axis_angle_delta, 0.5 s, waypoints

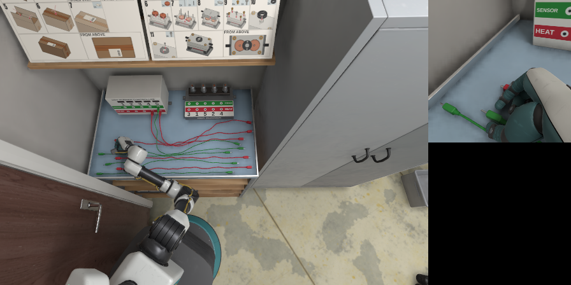R 556 -323 914, 48 51 -72, 73 -69 0, 11, tips 15 29 125, 15 65 125, 7 44 74, -10 40 66, -21 39 59. Base. Camera -114 -293 2094, 20 -28 -94, -83 -56 -1

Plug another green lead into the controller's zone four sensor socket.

position: -0.1 -0.1 -0.4; rotation: -0.57 0.11 -0.82 0.1; gripper: 0.3; thumb: 0.0 0.5 0.0; index: 0.0 -0.5 0.0; middle: 0.0 0.0 0.0; ring: 0.0 0.0 0.0; little: 0.0 0.0 -0.1
base: 0.0 0.0 0.0
